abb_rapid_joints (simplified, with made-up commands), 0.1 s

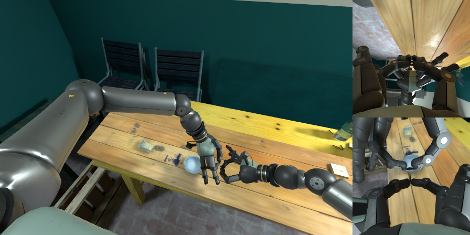R joints 45 51 -73 102 -32 11 134, 502 -48 111, 15 84 -52, 99 -17 0, 1, tips 0 -11 129, 23 99 133, 0 7 130, -23 95 135. L joints 80 30 -100 94 -45 13 -36, 502 -33 134, -12 -60 -79, 98 -18 -1, 6, tips 0 14 129, 23 -91 139, 0 -10 131, -23 -82 143. Torso joints 788. Camera 132 26 737, 67 23 -71, 32 -95 0
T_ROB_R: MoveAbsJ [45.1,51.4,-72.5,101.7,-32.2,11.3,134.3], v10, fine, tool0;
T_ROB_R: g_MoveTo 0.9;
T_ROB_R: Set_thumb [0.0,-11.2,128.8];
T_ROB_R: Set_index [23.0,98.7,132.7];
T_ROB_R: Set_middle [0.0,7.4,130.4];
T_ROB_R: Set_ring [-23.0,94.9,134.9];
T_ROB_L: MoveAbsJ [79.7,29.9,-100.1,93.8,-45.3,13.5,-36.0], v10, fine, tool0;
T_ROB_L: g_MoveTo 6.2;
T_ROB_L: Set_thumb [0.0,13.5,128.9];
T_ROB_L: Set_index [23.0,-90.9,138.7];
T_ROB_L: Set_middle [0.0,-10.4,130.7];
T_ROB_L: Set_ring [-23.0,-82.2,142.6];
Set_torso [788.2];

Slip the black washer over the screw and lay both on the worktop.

T_ROB_R: g_MoveTo 0.0;
T_ROB_R: Set_thumb [0.0,-11.0,127.9];
T_ROB_R: Set_index [23.0,98.5,133.0];
T_ROB_R: Set_middle [0.0,6.2,129.5];
T_ROB_R: Set_ring [-23.0,95.2,134.6];
T_ROB_L: MoveAbsJ [79.1,29.2,-100.3,93.0,-44.9,13.1,-36.2], v60, fine, tool0;
T_ROB_L: g_MoveTo 0.0;
T_ROB_L: Set_thumb [0.0,11.0,127.2];
T_ROB_L: Set_index [23.0,-91.2,138.9];
T_ROB_L: Set_middle [0.0,-6.0,128.2];
T_ROB_L: Set_ring [-23.0,-82.3,142.6];
